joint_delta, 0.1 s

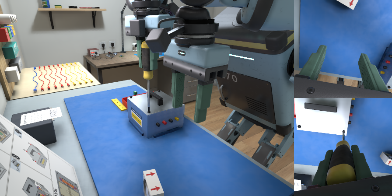R joints 142 -2 -85 56 -73 107 -140, 544 29 244, -3 -1 -100, -36 93 0, 29. L joints 149 36 -103 83 -68 96 -133, 561 224 202, -1 -1 -100, 1 -100 1, 55. Torso joints 357. Base. Camera 779 472 365, -42 -81 -40, -88 47 -1

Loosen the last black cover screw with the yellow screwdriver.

R508504488502516489755471 L500500500499500500500500 B500500500
